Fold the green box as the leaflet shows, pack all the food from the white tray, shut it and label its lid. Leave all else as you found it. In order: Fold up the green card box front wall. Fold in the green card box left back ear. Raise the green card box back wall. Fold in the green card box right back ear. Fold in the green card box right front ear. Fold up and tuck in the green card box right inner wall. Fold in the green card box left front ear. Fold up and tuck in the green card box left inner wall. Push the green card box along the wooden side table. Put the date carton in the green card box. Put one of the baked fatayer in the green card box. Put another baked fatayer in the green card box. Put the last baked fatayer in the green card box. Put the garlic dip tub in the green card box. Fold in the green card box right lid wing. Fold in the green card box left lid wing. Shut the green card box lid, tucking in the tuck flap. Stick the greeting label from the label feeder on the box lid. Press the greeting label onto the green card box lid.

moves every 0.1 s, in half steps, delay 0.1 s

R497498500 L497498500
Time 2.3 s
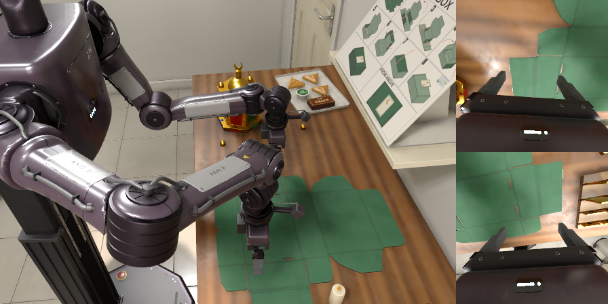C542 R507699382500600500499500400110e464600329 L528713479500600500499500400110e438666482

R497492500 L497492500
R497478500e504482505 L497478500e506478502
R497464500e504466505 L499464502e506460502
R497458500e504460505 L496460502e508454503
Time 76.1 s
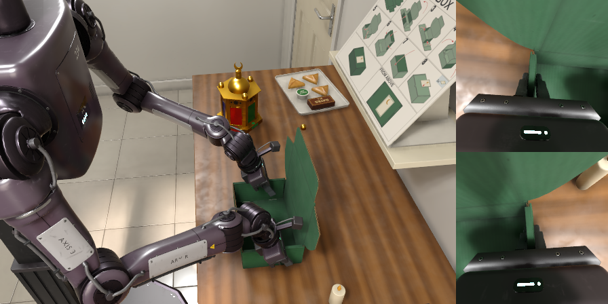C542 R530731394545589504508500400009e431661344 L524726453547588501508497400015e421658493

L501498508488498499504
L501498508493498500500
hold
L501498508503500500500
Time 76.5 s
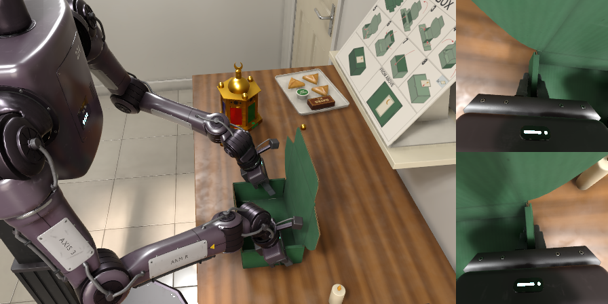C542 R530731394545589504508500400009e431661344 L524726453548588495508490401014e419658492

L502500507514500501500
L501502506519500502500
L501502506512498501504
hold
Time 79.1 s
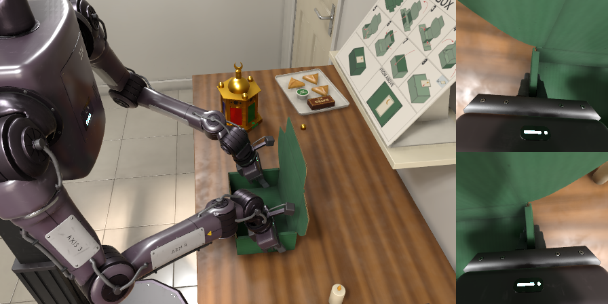C542 R526729406545589504508500400009e432662347 L520729466546589504508500400009e415656499

R472500559 L474498563
R474504558500502503500 L476500562
R476512552 L478508556
R479516541 L481514546
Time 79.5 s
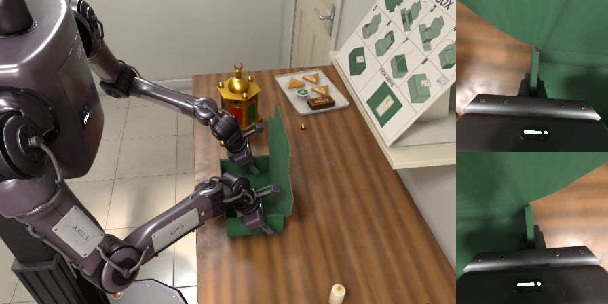C542 R519729420545589504507500400009e434661353 L514729480546589503507500400009e408653506

R486512522 L486510525
L494504508
L498504499500502497500
hold
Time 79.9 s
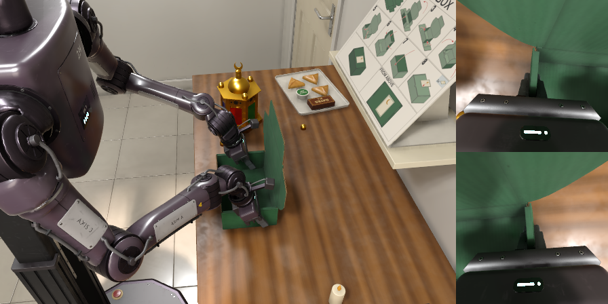C542 R516731426545589504507500400009e435661358 L511730486546589503507500400009e405652509

hold
R498500499500500500500 L498498499500500500500
hold
hold
hold
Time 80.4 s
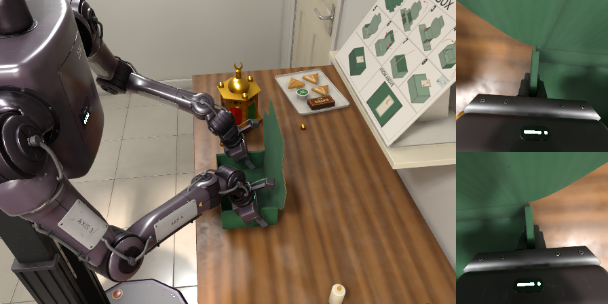C542 R516731427545589503507500400009e435661358 L511730486546589503507500400009e405652509

hold
R497498498
hold
R498498499 L498498499
hold
R498498499500500500526 L498498499500500500526
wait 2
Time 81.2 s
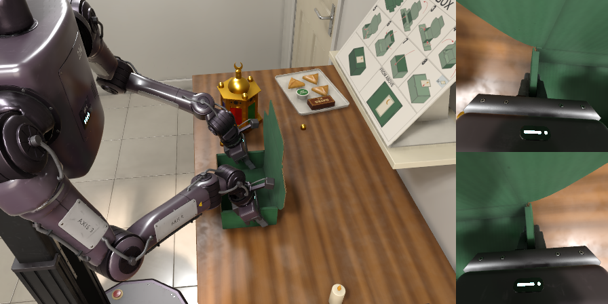C542 R516731427545589503507500400009e435661358 L511730486546589503507500400009e405652509

hold
hold
hold
hold
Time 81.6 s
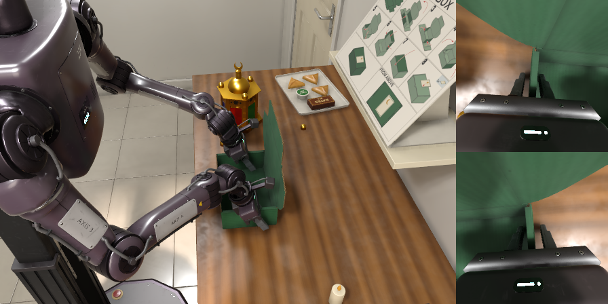C542 R516730427544590503507500400035e435661358 L511730487546589503507500400035e405652509

hold
R498496496 L500494497
R496474495 L497468498500500497500
R492446494501502498500 L492440497
R489424494 L487420498500500500500
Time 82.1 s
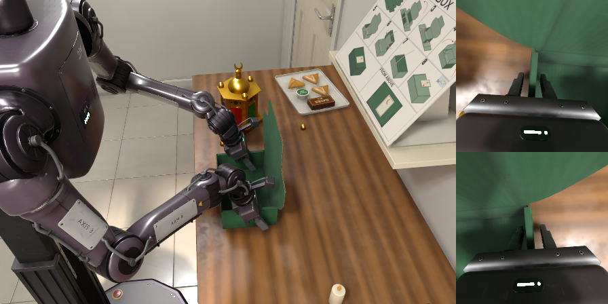C542 R516728426544590503507500400035e434661357 L511727486546589503507499400035e404651510

R488418489500500500500 L484412498500500503500
R495430474 L479420494499496512500
R501448453500500503500 L478430493498492519500e537526461
R505468434499500504500 L485452496499494514500
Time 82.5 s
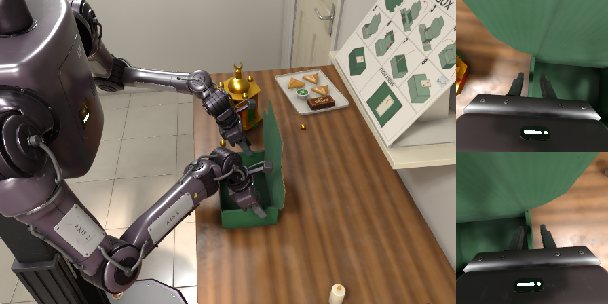C542 R514712423545589503506500400035e434661351 L508710486543590503508499400035e403651509

R508486420499498504500 L494480498
R505500414499498504500 L497496498
R502508414499500504500
R502508438499500504500
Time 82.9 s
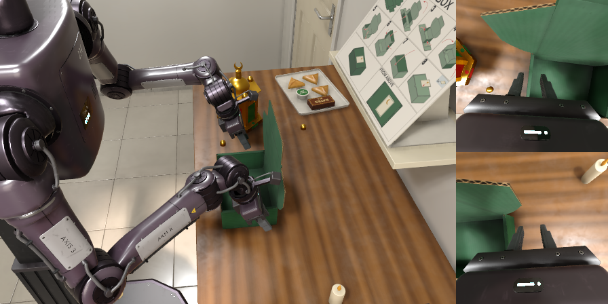C542 R516708407541591504508501400035e426663345 L506704485538593503511499401035e407654505

hold
R500500497
hold
hold
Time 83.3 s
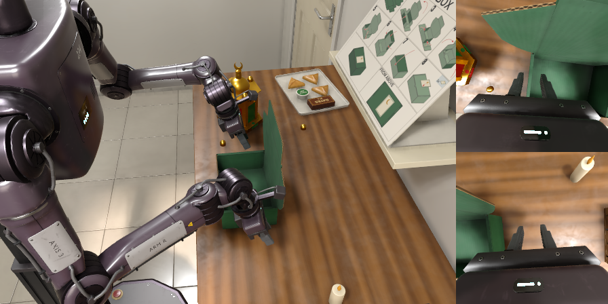C542 R516709399539592504508501400035e422664344 L506704486537593503511499401035e407654505

hold
L495496496
R495496496 L494496495
hold
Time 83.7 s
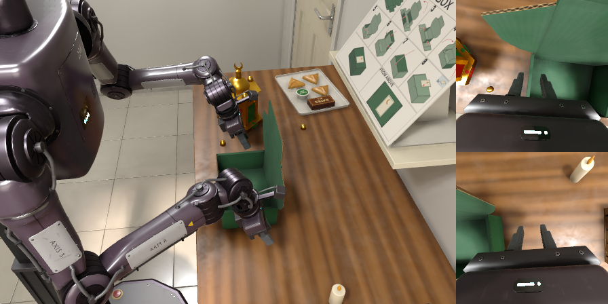C542 R516709399539592503508500400035e422664344 L506703486537593503511499401035e407654505

hold
hold
B499501498
B496505493
B492511485
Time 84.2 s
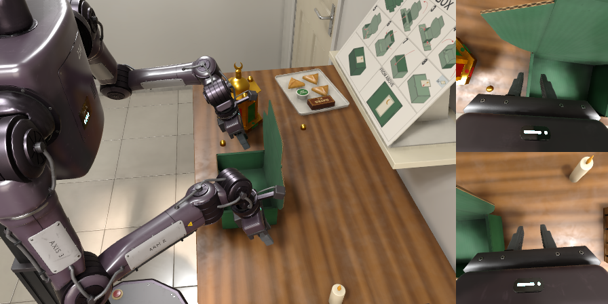C542 R516709399539592503507500400035e421664344 L506703485537593503511499401035e407654505

B488517477
B484523470
B481528464
B478532457
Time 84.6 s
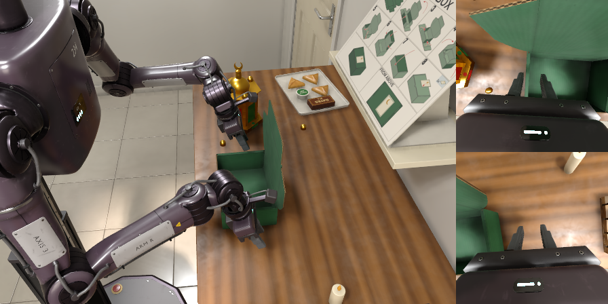C542 R510709397539592501501501400035e411664348 L505703483538593501504499400035e407654510

B475536451
B472541445
B470545440
B468549436
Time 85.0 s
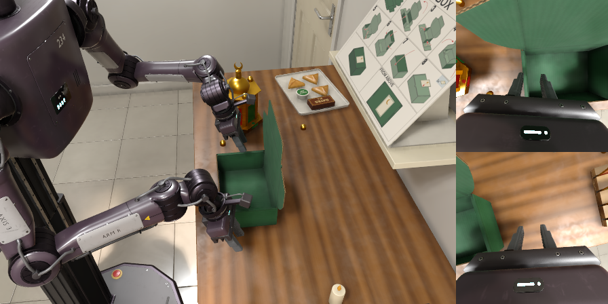C542 R495709395539592495486500401035e391664361 L503703481537593495489499401035e411654522

B466552432
B464554428
B463556425
B463558423
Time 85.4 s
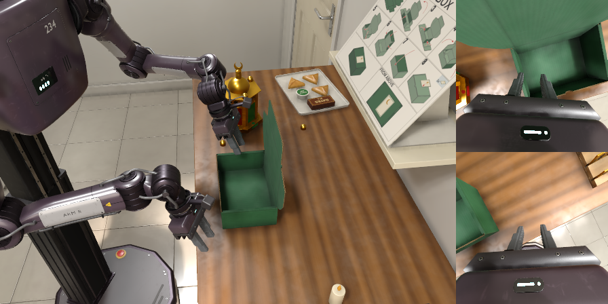C542 R474709395537592487465500406035e365664384 L500703478535593487469499405035e419654537

B462560422
B462560422
B462560422
B462559422
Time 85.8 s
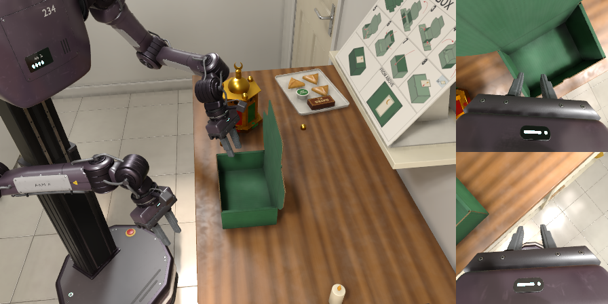C542 R451709401533592478444500417035e343664417 L496703475531593479447499415035e431654552

B462558423
B464556426
B465553429
B467550433
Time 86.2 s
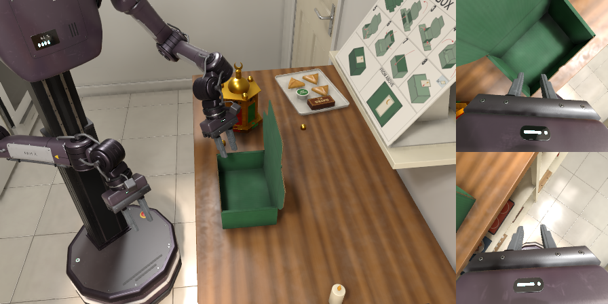C542 R430709412527592471426500433035e329664453 L492703474526593472428499430035e447654563

B469548437
B471545441
B473540447
B475535453
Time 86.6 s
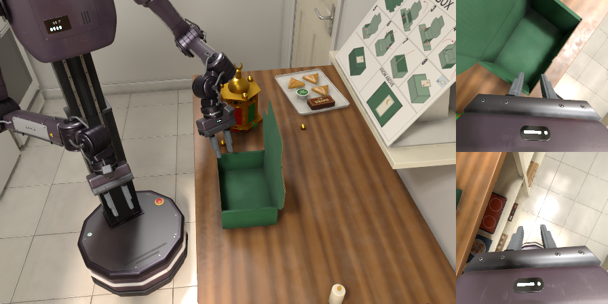C542 R416709425521592466414500449035e324664485 L488703473520593468416499446035e461654570

B478530459
B482525465
B486520472
B489515479
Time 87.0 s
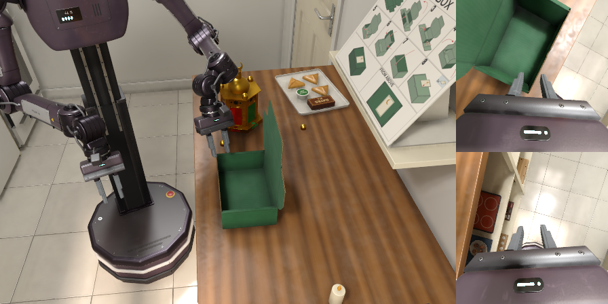C542 R407709435516592464408500460035e324664506 L485703473515593466409499457035e471654572

B493510487
B497504494
hold
hold
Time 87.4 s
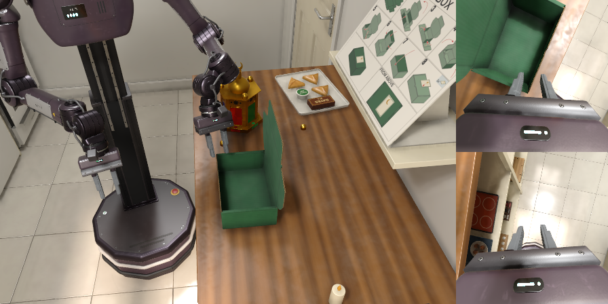C542 R405709439514592463406500465035e325664514 L484703473514593465408499462035e475654573

hold
hold
hold
hold
